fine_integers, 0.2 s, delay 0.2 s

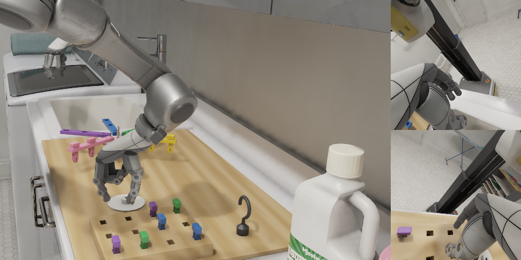R 401 -462 115, 2 0 -100, -80 59 -2, 19, tips 15 26 134, 16 76 135, 7 47 80, -11 44 71. L 444 485 186, 0 0 -100, 73 69 0, 38, tips 14 -23 134, 26 -77 136, 7 -77 136, -11 -43 71. Base. Camera 146 -1330 541, 42 86 -30, 90 -42 4
40118,-46169,11476,-14070,27854,-180,1888,1459,2633,13405,1616,7598,13515,672,4683,7971,-1077,4367,7113,44428,48543,18604,-12458,-28829,25,3774,1411,-2346,13417,2615,-7743,13562,712,-7735,13551,-1100,-4327,7119,0,0,0

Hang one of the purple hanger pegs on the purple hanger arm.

37380,-53414,10110,-20623,23681,-67,1844,1435,2576,13428,1601,7549,13508,661,4669,7968,-1075,4367,7122,44415,48508,18618,-12458,-28825,28,3767,1361,-2343,13424,2612,-7697,13560,709,-7671,13550,-1102,-4326,7129,10,-3,0
